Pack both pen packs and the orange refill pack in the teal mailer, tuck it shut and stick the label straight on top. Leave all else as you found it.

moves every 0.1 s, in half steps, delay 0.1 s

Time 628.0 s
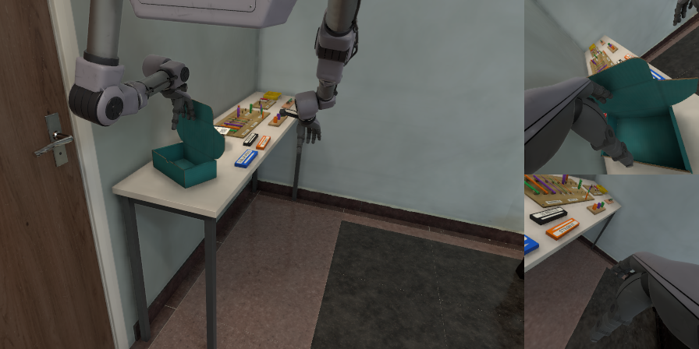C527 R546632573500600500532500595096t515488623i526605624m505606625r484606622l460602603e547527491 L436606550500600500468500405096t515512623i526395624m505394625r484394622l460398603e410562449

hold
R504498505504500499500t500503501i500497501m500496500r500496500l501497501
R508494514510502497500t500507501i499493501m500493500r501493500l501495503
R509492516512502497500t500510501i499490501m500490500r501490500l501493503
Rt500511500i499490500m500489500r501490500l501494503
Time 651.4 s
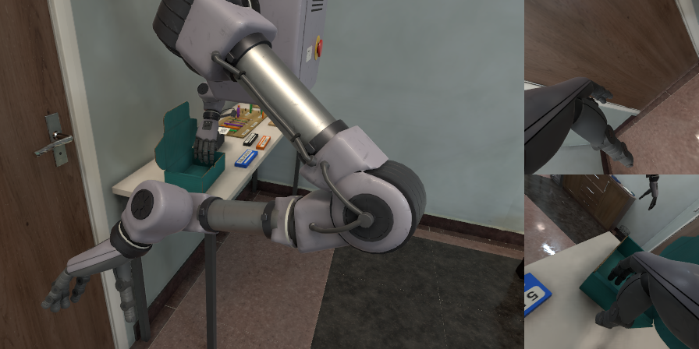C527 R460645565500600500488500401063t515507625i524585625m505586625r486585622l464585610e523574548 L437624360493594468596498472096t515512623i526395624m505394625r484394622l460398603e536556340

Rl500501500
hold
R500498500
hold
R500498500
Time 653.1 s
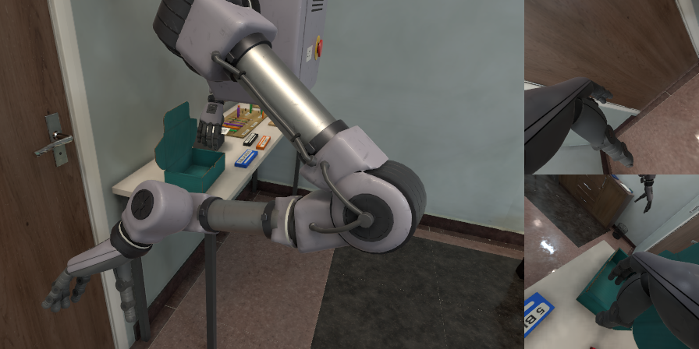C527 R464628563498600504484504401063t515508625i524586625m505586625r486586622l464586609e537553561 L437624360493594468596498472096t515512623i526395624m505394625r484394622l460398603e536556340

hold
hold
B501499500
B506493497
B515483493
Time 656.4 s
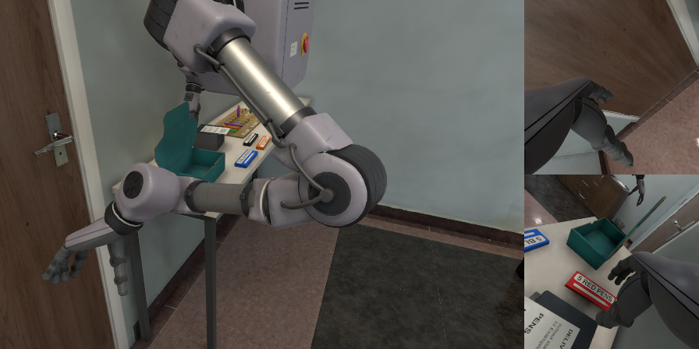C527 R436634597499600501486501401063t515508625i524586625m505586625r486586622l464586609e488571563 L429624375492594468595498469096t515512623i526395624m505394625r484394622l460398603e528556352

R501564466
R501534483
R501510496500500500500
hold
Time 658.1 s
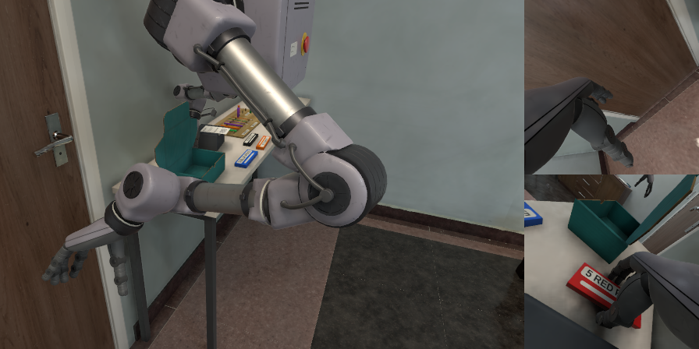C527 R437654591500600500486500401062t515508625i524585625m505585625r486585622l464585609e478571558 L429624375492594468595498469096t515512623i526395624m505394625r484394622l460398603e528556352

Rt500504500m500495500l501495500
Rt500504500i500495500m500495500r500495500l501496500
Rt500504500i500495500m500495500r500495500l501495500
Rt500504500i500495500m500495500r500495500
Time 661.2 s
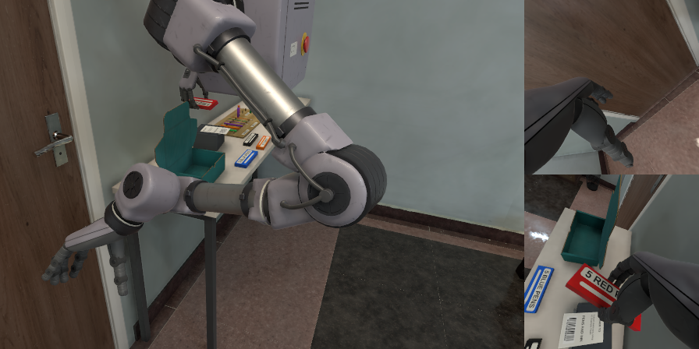C527 R446602600536590525442542430045t515515624i523576625m505576625r487576622l467570609e513560573 L429624375492594468595498469096t515512623i526395624m505394625r484394622l460398603e528556352

R535496477523530491500
R536504473525528493500t502512499
R538510466526528497500
R540518459527528499500
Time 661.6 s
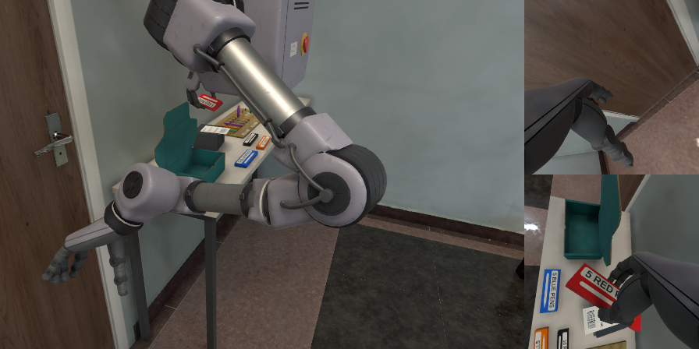C527 R454601595547583531433556452045t515515624i523576625m505576625r487576622l467570609e525556575 L429624375492594468595498469096t515512623i526395624m505394625r484394622l460398603e528556352

R544528450526528503500
R544538435526526511500
R543542425522524519500
R540546416515524525500
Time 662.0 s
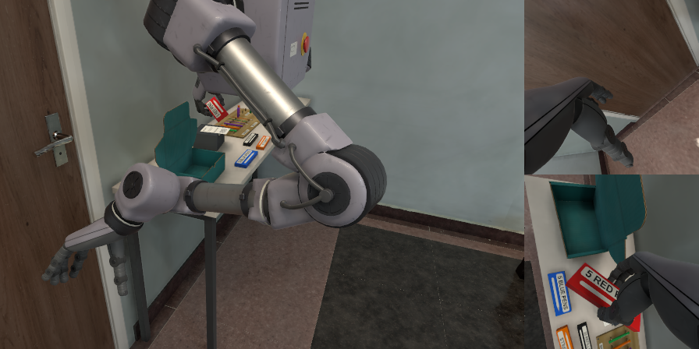C527 R463607584549579537423559477045t516515625i523576625m505576625r487575622l467570609e539550573 L429624375492594468595498469096t515512623i526395624m505394625r484394622l460398603e528556352

R530544416506524529500
R519542422499524532500
R508536433494524531500
R500534442492524529500
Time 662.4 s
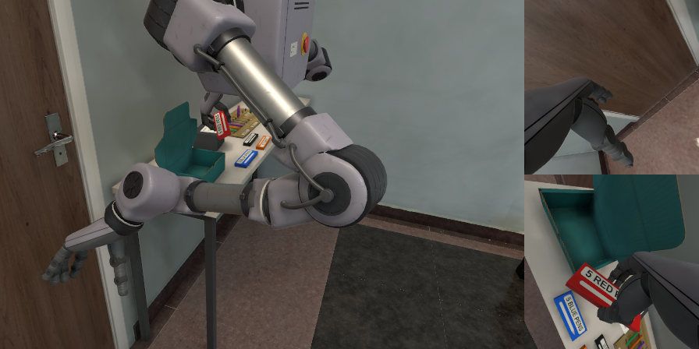C527 R468616568538586533410543493045t516515625i523576625m505576625r487575622l467570609e552559558 L429624374492594468595498469096t515512623i526395624m505394625r484394622l460398603e528556352

R492534444489524528500
R483532447487524527500
R473530449487524527500t500512498m500495498
R464530448485522527500
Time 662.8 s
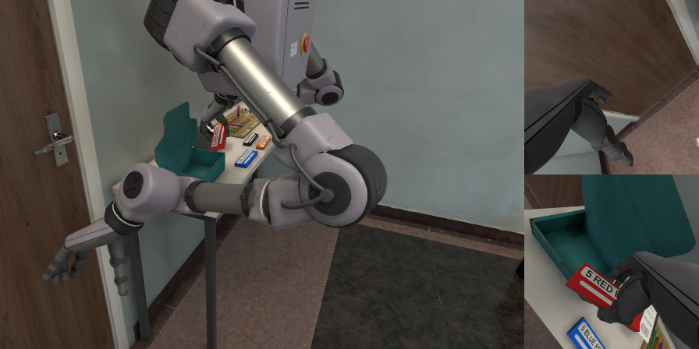C527 R465623556525595520403524507045t516515625i523576625m505575625r487575622l467570609e556574533 L429624375492594468595498469096t515512623i526395624m505394625r484394622l460398603e528556352

R457530444483522528500
R451526443483522528500
R450522448484520525500
R458518456485514521500
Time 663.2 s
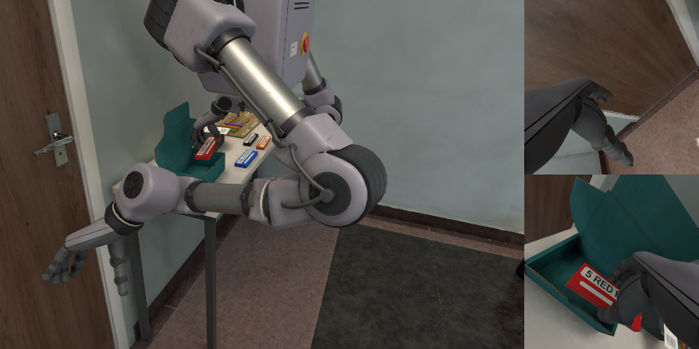C527 R455629544508600506402507521045t515515624i523575625m505575625r487575622l467570609e550585508 L429624375492594468595498469096t515512623i526395624m505394625r484394622l460398603e528556352

R471512473489510513500
R488506489
hold
hold
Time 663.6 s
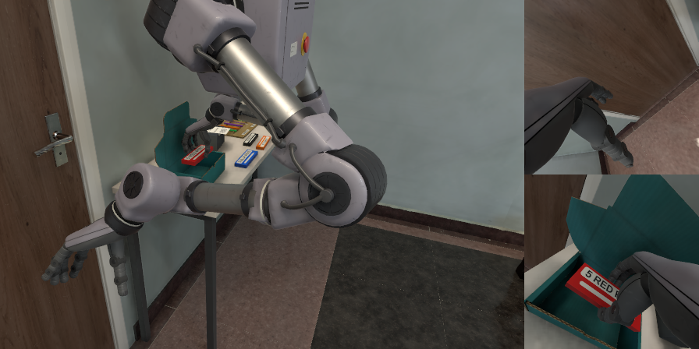C527 R450631539500600500404500527045t515515624i523575625m505575625r487575622l467570609e547586501 L429624375492594468595498469096t515512623i526395624m505394625r484394622l460398603e528556352

hold
hold
R501528504500496500500
R500558506500492500500
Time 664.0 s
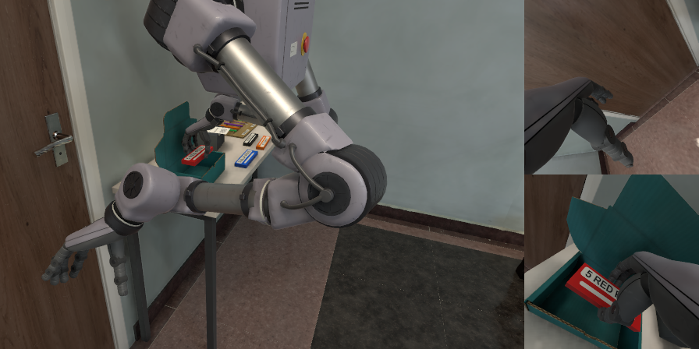C527 R450633539500600500403500526045t515515624i523575625m505575625r487575622l467570609e547586502 L429624375492594468595498469096t515512623i526395624m505394625r484394622l460398603e528556352

R502576506
R501576502
R500562500
R500546500
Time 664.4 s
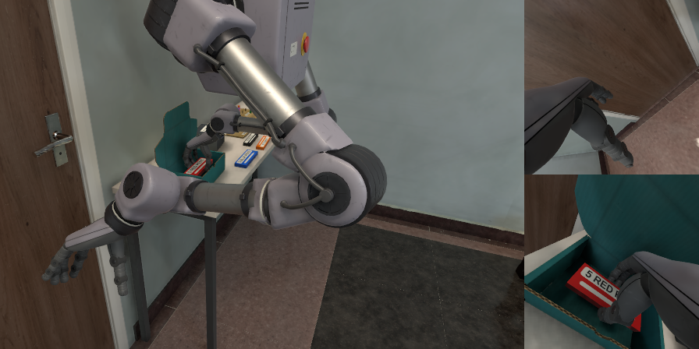C527 R450647540501600499403501523045t515515624i523575625m505575625r487575622l467570609e546587502 L429624374492594468595498469096t515512623i526395624m505394625r484394622l460398603e528556352

R498532501
R500526500
R500516500
hold
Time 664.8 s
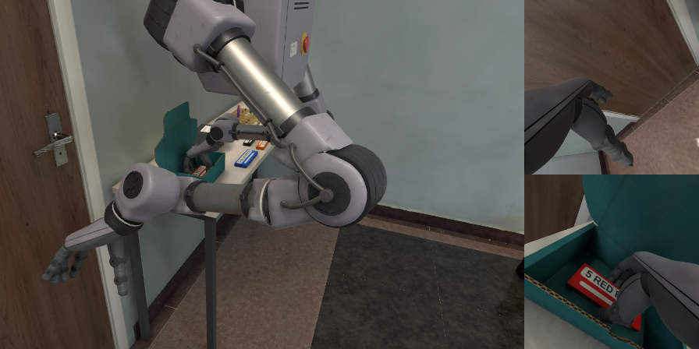C527 R450653540500600499403500523045t515515624i523575625m505575625r487575622l467570609e545588501 L429624375492594468595498469096t515512623i526395624m505394625r484394622l460398603e528556352

hold
hold
Rt500509499i500496500m500497499
Rt500503500i500499500m500499500r500499500
Rt500499500i500501500m500501500r500501500
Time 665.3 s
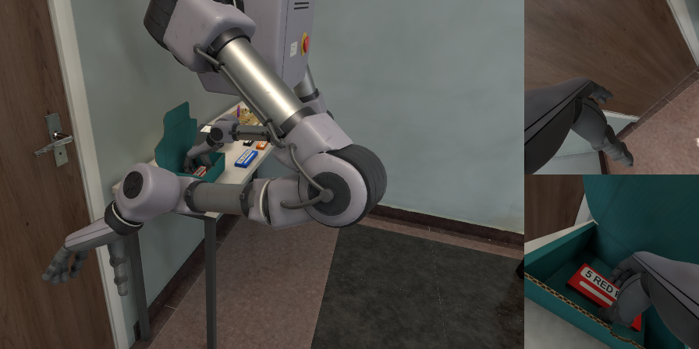C527 R450653540500600500403500523046t515515624i523576625m505576625r487575622l467570609e544588501 L429624375492594468595498469096t515512623i526395624m505394625r484394622l460398603e528556352

Rl500501500
Rt500499500i500501500m500501500r500502500l500502500
Ri500501500m500501500
Rt500497500i500503500m500503500r500503500l499504500
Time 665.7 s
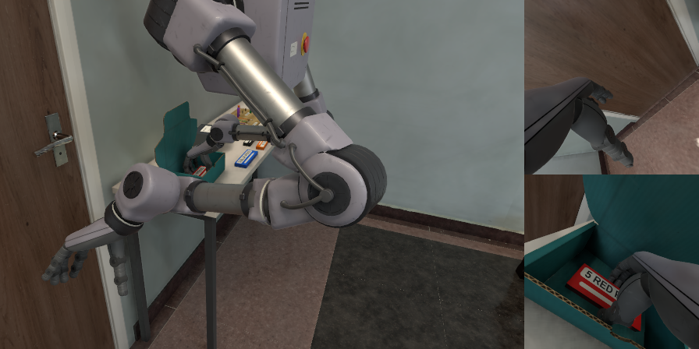C527 R450653540500600500403500523049t515513624i523577625m505577625r487577622l467572609e545588501 L429624375492594468595498469096t515512623i526395624m505394625r484394622l460398603e528556352

Rt500494500i501507500m500507500r499508500l498508500
Ri501507500m500508500r499508500l498512500
Rt500497500l498511500
Ri500502500
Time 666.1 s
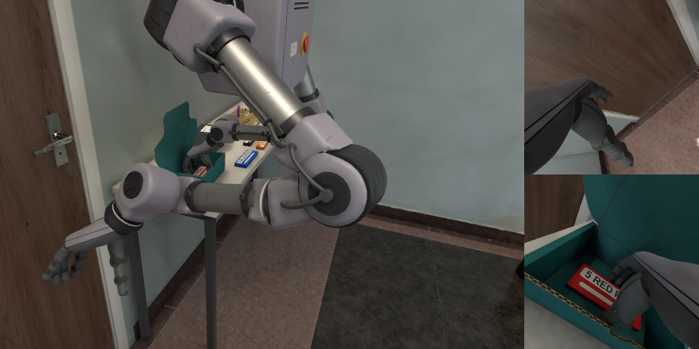C527 R450653540500600500403500523062t515507624i524585625m505585625r486585622l464584610e545588501 L429624375492594468595498469096t515512623i526395624m505394625r484394622l460398603e528556352

Ri500501500
R500494500
R500468500
R500436500
R504408505502500499500
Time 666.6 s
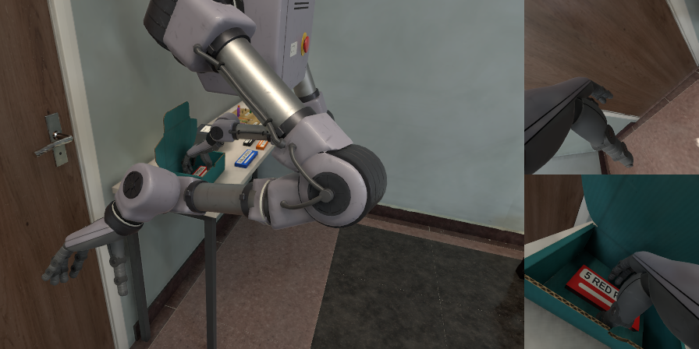C527 R450649540500600500403500523063t515507624i524585625m505586625r486586622l464586610e546587502 L429624375492594468595498469096t515512623i526395624m505394625r484394622l460398603e528556352

R509400516503504495500
R525414543506508486500
R539440572510514478500
R547462591514518475500
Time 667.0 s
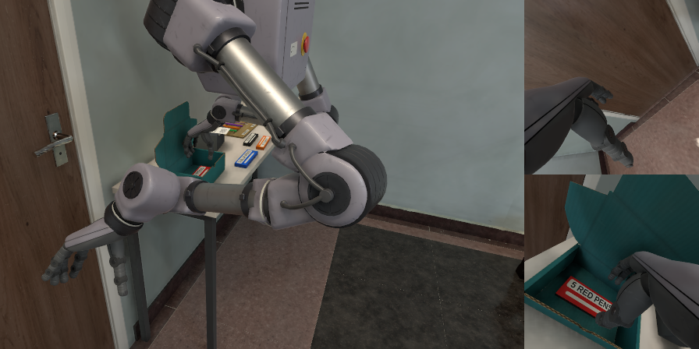C527 R454631546506600503404505527063t515507624i524585625m505586625r486586622l464586610e551583515 L429624374492594468595498469096t515512623i526395624m505394625r484394622l460398603e528556351

R548474596514518477500
R546494597510514483500
R541516599503508489500
R527534601492502494500
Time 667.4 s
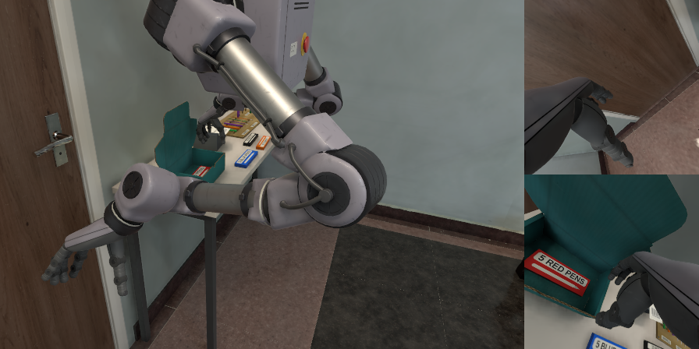C527 R464627565521597509409516538063t515507624i524585625m505586625r486586622l464586610e557566546 L429624375492594468595498469096t515512623i526395624m505394625r484394622l460398603e527555351

R504538603484500496500
R475522601485500504500
R445504593489500513500
R423492566496496522500
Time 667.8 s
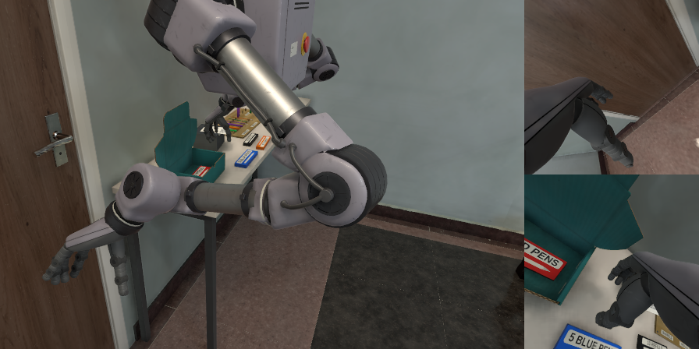C527 R463633586521598500409520537063t515507624i524585625m505586625r486586622l464586610e550552565 L429624375492594468595498469096t515512623i526395624m505394625r484394622l460398603e528555351

R410488540499492527500
R415490514501490527500
R434492502502492522500
R462494496504494513500
